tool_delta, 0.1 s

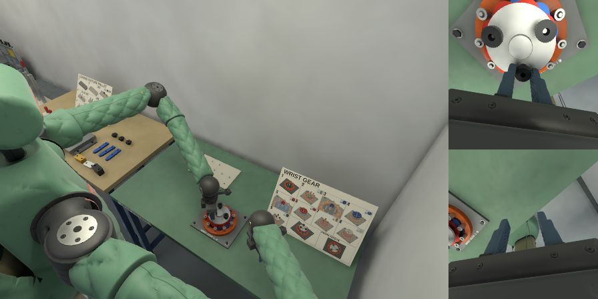R 103 976 483, 0 100 0, 41 0 -91, 48. L -88 1064 718, 0 100 0, 12 0 -99, 25. Base. Camera 1159, -2 67 74, 100 3 0

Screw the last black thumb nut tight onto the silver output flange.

R500500500 L500499499500500527475 B500500500
